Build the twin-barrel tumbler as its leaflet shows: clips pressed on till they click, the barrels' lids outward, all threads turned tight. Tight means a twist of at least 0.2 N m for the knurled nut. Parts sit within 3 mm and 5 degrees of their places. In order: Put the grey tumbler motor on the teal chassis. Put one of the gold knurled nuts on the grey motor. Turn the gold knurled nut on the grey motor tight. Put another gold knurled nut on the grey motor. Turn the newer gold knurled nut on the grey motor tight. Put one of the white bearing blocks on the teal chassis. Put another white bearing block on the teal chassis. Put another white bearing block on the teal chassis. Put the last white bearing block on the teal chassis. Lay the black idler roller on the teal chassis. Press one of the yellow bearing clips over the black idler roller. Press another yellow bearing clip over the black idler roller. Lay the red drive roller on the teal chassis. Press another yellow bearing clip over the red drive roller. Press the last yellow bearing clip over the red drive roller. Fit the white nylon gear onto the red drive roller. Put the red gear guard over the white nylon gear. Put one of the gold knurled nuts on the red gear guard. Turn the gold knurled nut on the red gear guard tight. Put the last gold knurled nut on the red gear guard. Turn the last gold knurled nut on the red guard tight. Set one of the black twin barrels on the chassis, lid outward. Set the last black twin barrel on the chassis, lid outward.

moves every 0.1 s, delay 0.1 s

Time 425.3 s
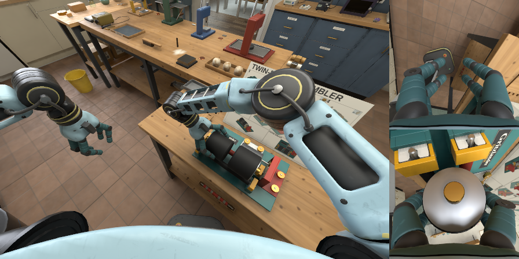C554 R522620319567568471560474576081t518452631i519549632m481549632r481452632e542546299 L422602309500600500534500594030t519523631i519477631m481477631r481523631e375549249

hold
R502501499t500522500i501468498m501466497r501534496
Rt500504500i500495500m500494500r500506500
Rt500498500i500502500m500502500r500498500
R502500499t500497500i500503500m500503500r500497500
Rt500493501i500506501m500507501r500493501
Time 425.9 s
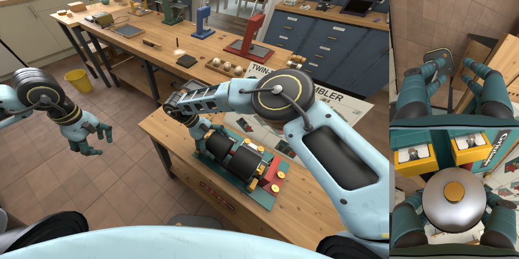C554 R522620319567568471560474576087t518449631i519552631m481551631r481450631e542546299 L422602309500600500534500594030t519523631i519477631m481477631r481523631e375549249

Rt500490500i500509500m500510500r500490500
Rt500491500i500509500r500491500
Rt500496500i500504500m500503500r500496500
R500497498t500501500i500499500r500499500
R500492498i500498500m500499500r500501500
